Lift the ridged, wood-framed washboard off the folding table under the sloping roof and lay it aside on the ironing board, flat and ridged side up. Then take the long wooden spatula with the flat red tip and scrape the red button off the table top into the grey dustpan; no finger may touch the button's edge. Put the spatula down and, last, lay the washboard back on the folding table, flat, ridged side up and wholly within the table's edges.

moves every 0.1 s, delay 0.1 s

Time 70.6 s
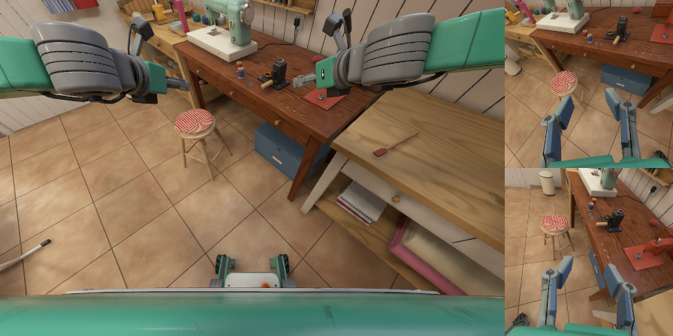C555 R535558360472557577594500534050e633509287 L449558355514557581598500483050e364527291 E500555

B508563585
B508562584
B508559580
B508555576
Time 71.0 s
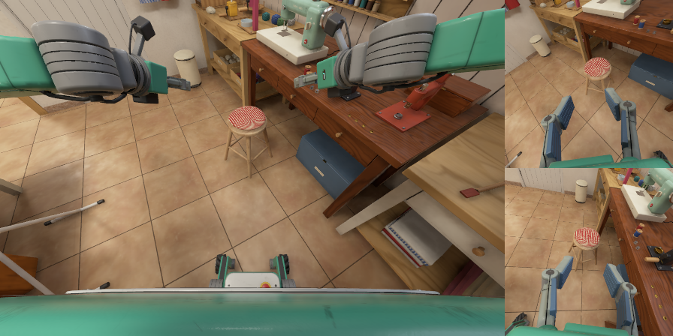C555 R536558360472557577594500534050e635509287 L450558355514557581598500483050e365527291 E500555

B508551570
B508547564
B507542557
B506536549
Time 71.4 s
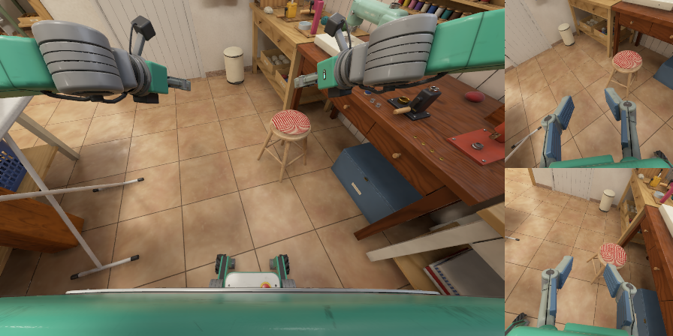C555 R536558360472557577594500534050e634509288 L450558355515557581598500483050e365527291 E500555

B505529540
B504522531
B503515521
B502508511
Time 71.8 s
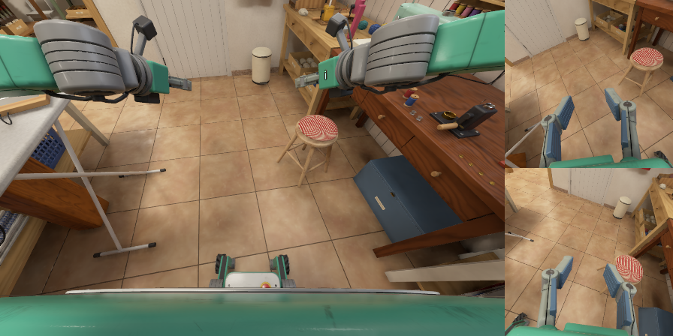C555 R537558361472557577594500534050e633509290 L451558356515557581598499482050e364527290 E500555

B502503505
B507501507
B514502513
B522503520
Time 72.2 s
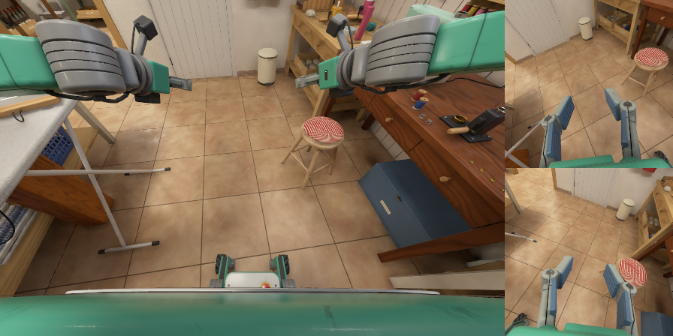C555 R537558361472557577594500534050e631510291 L450557356514557581598500483050e362527290 E500555

B529505526
B537507533
B543508540
B549509546
